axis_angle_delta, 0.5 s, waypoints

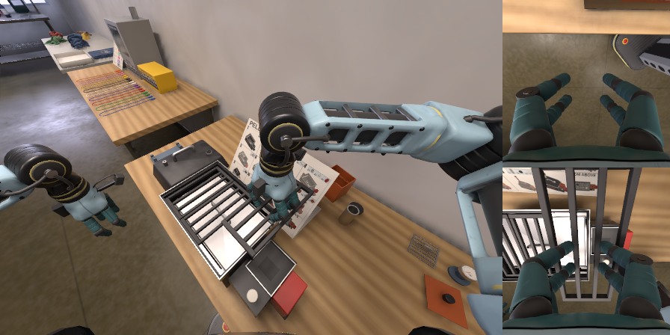R 346 -44 304, 0 -1 -100, -72 -70 1, 33, tips 19 -24 130, 19 25 131, -19 25 131, -19 -24 131. L 352 392 209, 0 0 -100, -72 -70 0, 44, tips 19 30 131, 19 -30 131, -19 -30 131, -19 30 131. Base. Head 0 47. Camera 134 2 661, 68 0 -73, 0 -100 0

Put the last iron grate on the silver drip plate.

right position: -0.4 7.7 -8.1; rotation: 0.73 -0.68 -0.03 0.5; gripper: 1.8; thumb: 0.0 1.9 -0.7; index: 0.0 -3.1 -1.4; middle: 0.0 -3.1 -1.4; ring: 0.0 3.1 -1.4
left position: 0.0 0.0 0.0; rotation: -0.95 -0.31 -0.02 0.1; gripper: 4.4; thumb: 0.0 -0.1 0.0; index: 0.0 0.0 0.0; ring: 0.0 0.0 0.0
